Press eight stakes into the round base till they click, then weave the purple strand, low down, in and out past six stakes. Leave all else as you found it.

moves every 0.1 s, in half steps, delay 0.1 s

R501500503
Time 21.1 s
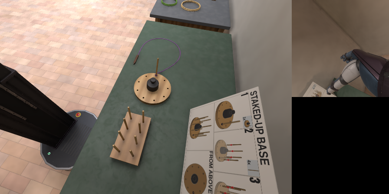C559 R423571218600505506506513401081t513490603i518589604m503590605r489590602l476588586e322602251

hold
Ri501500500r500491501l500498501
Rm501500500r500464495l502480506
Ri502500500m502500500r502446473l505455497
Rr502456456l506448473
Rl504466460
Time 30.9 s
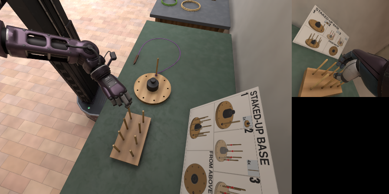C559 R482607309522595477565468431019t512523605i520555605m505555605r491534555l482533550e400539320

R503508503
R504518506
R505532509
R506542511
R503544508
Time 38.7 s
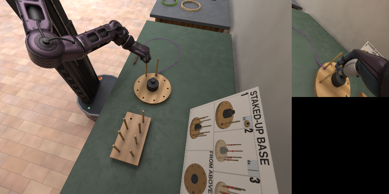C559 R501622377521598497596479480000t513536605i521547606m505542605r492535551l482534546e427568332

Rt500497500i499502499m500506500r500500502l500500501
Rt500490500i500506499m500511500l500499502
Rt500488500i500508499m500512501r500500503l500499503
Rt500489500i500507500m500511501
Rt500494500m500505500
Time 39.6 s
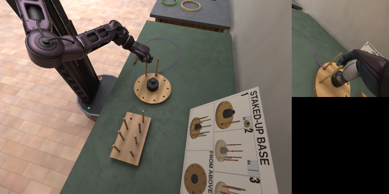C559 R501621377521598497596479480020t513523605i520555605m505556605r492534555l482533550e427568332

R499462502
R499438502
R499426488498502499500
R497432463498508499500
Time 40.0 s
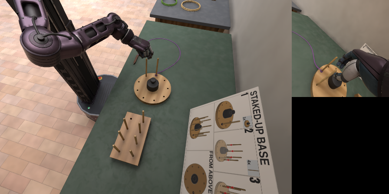C559 R501611376521598497595479479020t513523605i520555605m505556605r492534555l482533550e427564330

R495454437499514497500
R493478412497520497500
R492496400497522497500
R492502396497524497500
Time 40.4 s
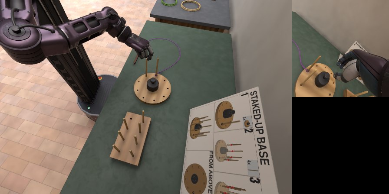C559 R500605359522597493592476468020t513523605i520555605m505556605r492534555l482533550e419556325

R492504396495524496500
R494504396495524496500
R494502396495524496500
R492502396496524494500
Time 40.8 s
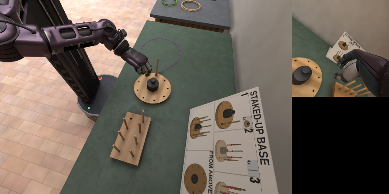C559 R499606338523596487584473454020t513523605i520555605m505556605r492534555l482533550e412551322

R492504396498524495500
R492502396497524497500
R494502401495522496500
R492502409495520496500e495488498
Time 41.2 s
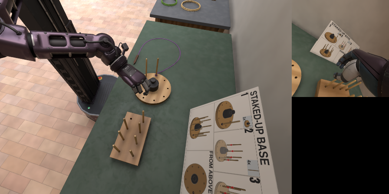C559 R497606316524595481575470441020t513523605i520555605m505556605r492534555l482533550e408548321

R495502428497518497500e501488498
R497498453499512497500e498496499
R498498475498506499500e500502500
hold
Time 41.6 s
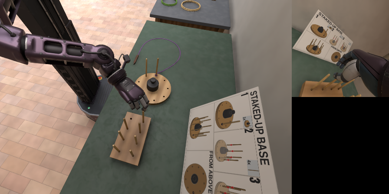C559 R497607305524595478569468435020t513523605i520555605m505556605r492534555l482533550e408546321

hold
hold
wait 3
R502508505
R505520509
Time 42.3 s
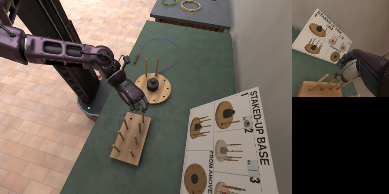C559 R497607304524595477569467435020t513523605i520555605m505556605r492534555l482533550e408547321

R506534511
R507542510
R505544509
R502542505
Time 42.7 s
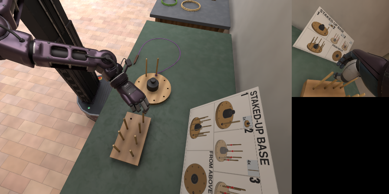C559 R498614306523595477569467435020t513523605i520555605m505556605r492534555l482533550e411551322

R499534502
R499526502
R499512502
R498504504
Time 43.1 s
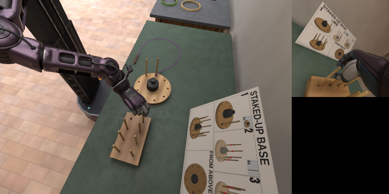C559 R498621306524595478569467435020t513523605i520555605m505556605r492534555l482533550e412555323

hold
Rt500506500i500495500m500495500
hold
Ri500495500m500495500
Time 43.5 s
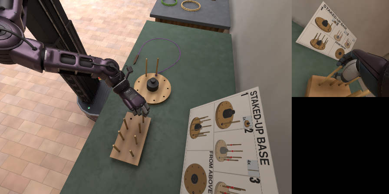C559 R498621306524595477569467435015t513526605i520553605m505553605r492534555l482533550e412555323

Rt500505500i500495500m500495500
Rt500505500i500495500m500495500
Rt500505500i500494500m500495500
Rt500506500i500494500m500494500
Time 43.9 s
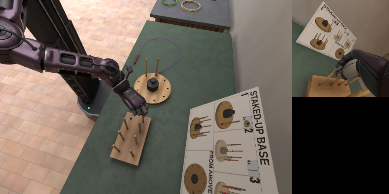C559 R498621306524595477569467435004t513531605i520548606m505547606r492534555l482533550e412555323

Rt500503499i500498499m500498499
R501496503t501506498i499498499m500498498r500500498l500500499
R502486501i499498498l500500498
R501470503t501506498i500501499r500500497
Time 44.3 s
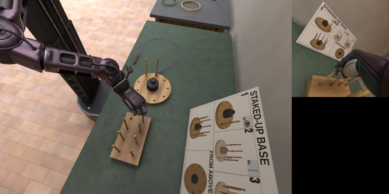C559 R498620306523595477569467435001t512532605i520544606m505546606r492534554l482533550e412554323

R499444506i500502499l501500498
R499426517500498500500
R494440548502490501500
R491470584503482503500i500499499r500501499l500501499
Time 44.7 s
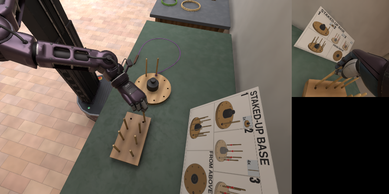C559 R498609308524595478570467436001t513533605i520546606m505547605r492534552l482533547e409548321

R490492607502478505500
R489502613502476505500
R490504616504476506500
R488506615504476506500e515514505
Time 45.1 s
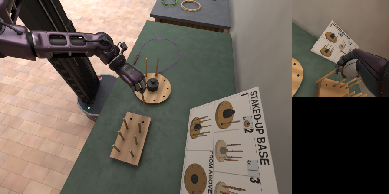C559 R496607326524595482578470445000t513533605i520546605m505546605r492534551l482534547e408548321

R490506616505476504500e522514505
R488506615503476503500e525522509
R491506610502478505500
R490506601502480505500
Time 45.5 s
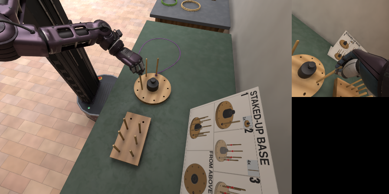C559 R493608352523597489588474460000t513533605i520546605m505546605r492534551l482534547e414554323

R492512577503484503500
R495518550503488503500
R498524525
R499524513
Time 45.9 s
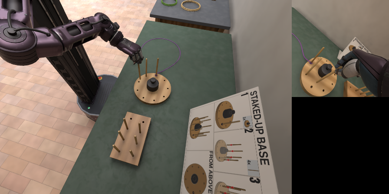C559 R492611366521597493592477469000t513533605i520546605m505546605r492534551l482534547e418559326

R499516506
R500506504
hold
hold
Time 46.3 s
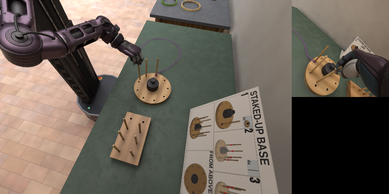C559 R491614367521597493592478469000t513533605i520546605m505546605r492534551l482534547e418561326

hold
R498500499
R496504498
R493508497
R493508497
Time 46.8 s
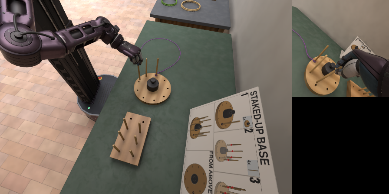C559 R491615366521597493592478469000t513533605i520546605m505546605r492534551l482534547e417561326

R493508497
R494508499
R497510501
R499512502
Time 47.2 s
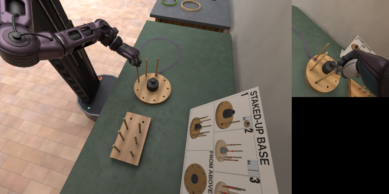C559 R490617365521597493592478469000t513533605i520546605m505546605r492534551l482534547e416561326

R501512503
R502510505497500501500
R503510508495500502500
R503510508495500502500
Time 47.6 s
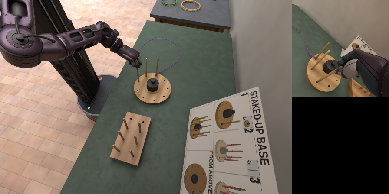C559 R490619366521597491593478470000t513533605i520546605m505546605r492534551l482534547e417563327

R503510508497500503500
R502510505
R501510503497500501500
R499512502
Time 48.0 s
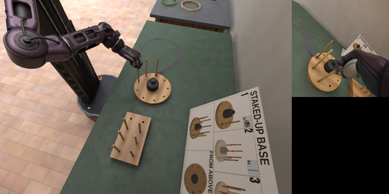C559 R491621367520597489593478470000t513534604i520546605m505546605r492534551l482534547e418564328

R499512502
R499498502
hold
Ri499496499
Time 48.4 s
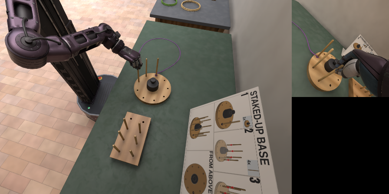C559 R490622367519598489593478470000t513535604i521547606m505546605r492534551l482534547e418565328

R501496503
hold
Rt500503499
hold
Rt500500499i499499499m500501500
Rt499493500i500504499m500506500r500500502l500499502
Rt499489501i501508500m500510501r500499504
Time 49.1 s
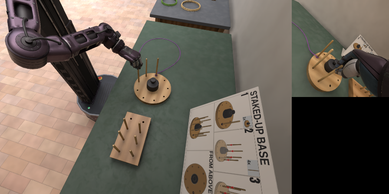C559 R491622367519598489593478470000t513534604i520548606m505546605r492534551l482534547e418565328

Rt500490501i500508500l500499503
Ri499506500m500506500r500500502
R499500502i499502500m500502500
hold
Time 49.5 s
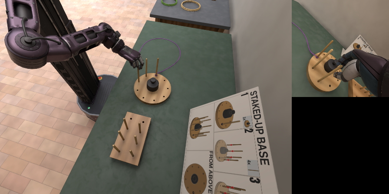C559 R491622367519597489593478470019t513524605i520555605m505555606r492534555l482533549e418565328

R499498502
R499486502i500499500
R499468502
R500440500
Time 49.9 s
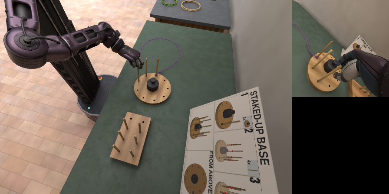C559 R490619367519597489593478470020t513523605i520555606m505556606r492534555l482533550e418563327

R499420493500502500500
R493428466501508498500
R486452433499516497500
R481480404498524495500
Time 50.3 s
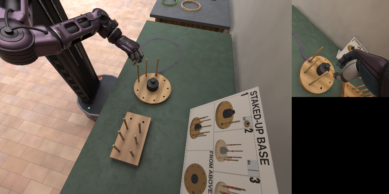C559 R489606359520597488591477465020t513523605i520555605m505556606r492534555l482533550e414554324

R480496393498528495500
R478504387498528495500
R479504385498528495500
R481504386498528495500
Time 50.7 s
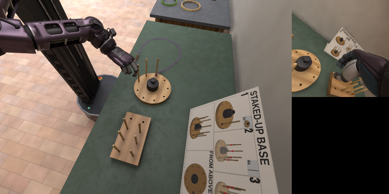C559 R485606337521596483582474449020t513523605i520555605m505556606r492534555l482533550e404545321

R481504386498528495500
R480502388498528495500
R478504387498528495500
R481502395498526495500
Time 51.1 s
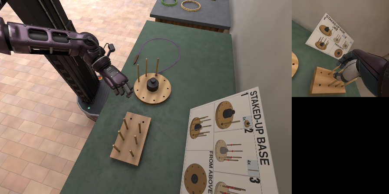C559 R481606313521595478569470434020t513523605i520555605m505556606r492534555l482533550e399539320

R481502404500524496500
R487502431500518496500
R491502457499512497500
R497500481
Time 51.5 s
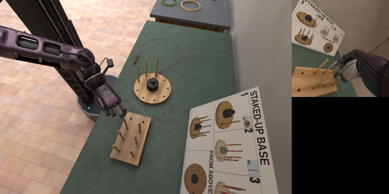C559 R478607297520595476559469426020t513523605i520555605m505556606r492534555l482533550e398537320

hold
hold
hold
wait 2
R502508505
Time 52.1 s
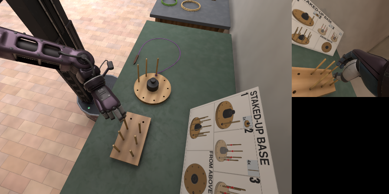C559 R478607296520595475558468425020t513523605i520555605m505556606r492534555l482533550e398537320

R506518507
R509532510
R510542511
R508544508
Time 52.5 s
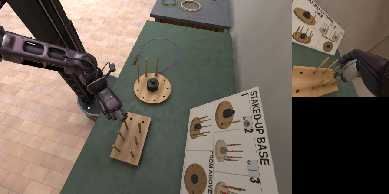C559 R479612297520595475558468425020t513523605i520555605m505556606r492534555l482533550e400540320

R504542506
R500534504
R499526502
R499514502
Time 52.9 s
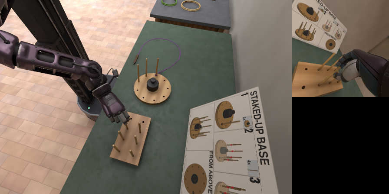C559 R480620298520595475558468425020t513523605i520555605m505556606r492534555l482533550e402546321

hold
hold
Rt500506500i500494500m500494500
hold
Rt500506500i500494500m500494500
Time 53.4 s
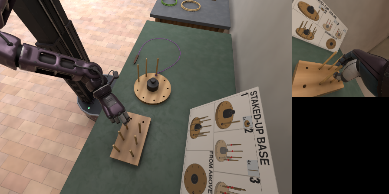C559 R480621298520595475558468425015t513526605i520552606m505553606r492534555l482533550e403547321

Rt500506500i500494500m500494500
Rt500506500i500494500m500494500
Rt500506500i500494500m500494500
Rt500503499i499498499m500498499
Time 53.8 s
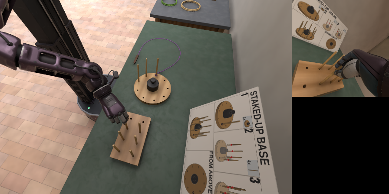C559 R480621298520595475558468425002t513532605i520546606m505546606r492534555l482533550e403547321

R501488503t500506497i499497498m500498498r500500499l500500499
R501474503i499497498m500499498r500500498l500500498
R501448503t501506498i500499499
R502430510500498500500t502506498i500501499r500500498l501500498
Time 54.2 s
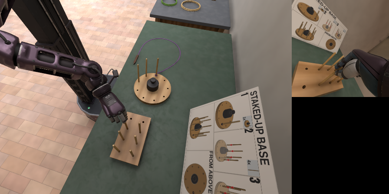C559 R480618298520595475558468425001t511531605i520543606m505546605r492534554l482533548e402544321

R506438540500490500500
R511464573501482503500t502507499i500501500m500496499r500500498l500501499
R519486596503478503500
R522498604505476504500
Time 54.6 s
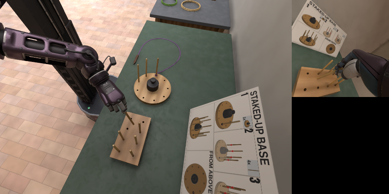C559 R481607308521595477565469430000t512532605i520542606m505546605r492534552l482533547e400540320

R521504606505476504500
R520506607503476503500
R520504607503474503500e529528504
R519504605503474503500
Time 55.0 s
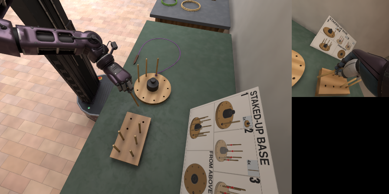C559 R485608327521596483575472440000t512532605i520542606m505546606r492534551l482534547e403544321

R517504600505476504500
R515506590504480506500
R514510567503484503500
R509518543502490501500
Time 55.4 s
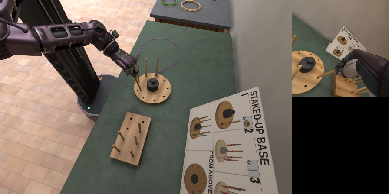C559 R489609348521597489585477453000t512532605i520542606m505546606r492534551l482534547e411552323

R503526523
R501524513
R499516506
hold
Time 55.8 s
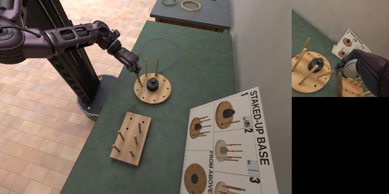C559 R490614353521597490587477456000t512532605i520543606m505546606r492534551l482534547e412556324

hold
hold
hold
R499500502499500502500
R496504500498500505500
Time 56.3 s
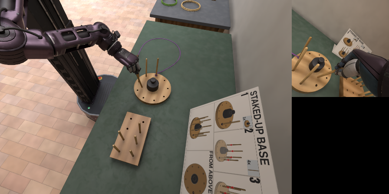C559 R489614353521597490587477456000t512532605i520543606m505546606r492534551l482534547e412556324

R494506499498498510500
R491506500497498512500
R491506500497500512500
R491506500498500510500
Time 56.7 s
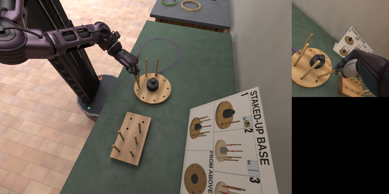C559 R488616352514598488589483457000t512532605i520543606m505546606r492534551l482534547e413556324

R494508499499500508500t503507497r500501499l501500499
R497510501498500504500
R498512504
R501512503t500506499i500498499
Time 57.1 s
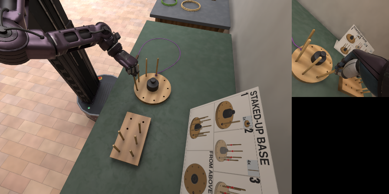C559 R487618352510599488589485457000t514533605i520543606m505545606r492535551l482534546e413556324

R504512502499500502500
R497498501500500500500
hold
hold
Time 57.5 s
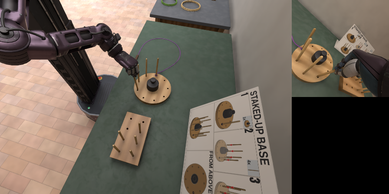C559 R487618352510599488589485457000t513533605i520540605m505545606r492535551l482534546e414557324

hold
R501500503
hold
R499498502
R497492501
R497486501
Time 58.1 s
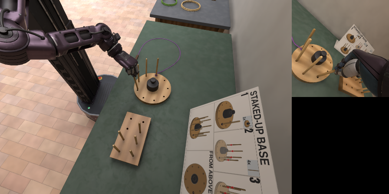C559 R487618352510599488589485457000t513533605i520540605m505545606r492535551l482534546e413556324

R499484502
R501486503
hold
hold
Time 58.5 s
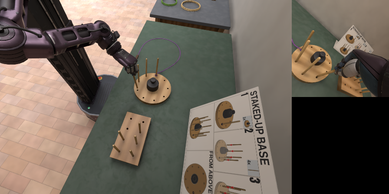C559 R486615352511599488589485457000t513533605i520540605m505545606r492535551l482534546e413555324

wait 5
R501502503499500502500
R502506501
R504510500497500503500
R504510500497500503500
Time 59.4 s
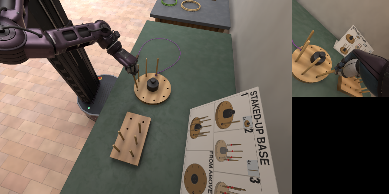C559 R487616352510599487589486457000t513533605i520541605m505545606r492535551l482534546e413556324

R504510502498500504500
R502510501
R499512502
R499512502
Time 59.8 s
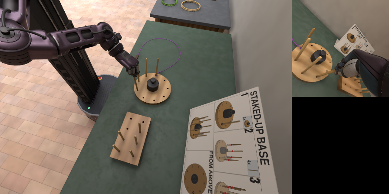C559 R487618351508599486589487457000t513533605i520541605m505545606r492535551l482534546e414557324

R501512503497500501500
R505510504497500503500
R506510505496500505500
R506510507498500505500
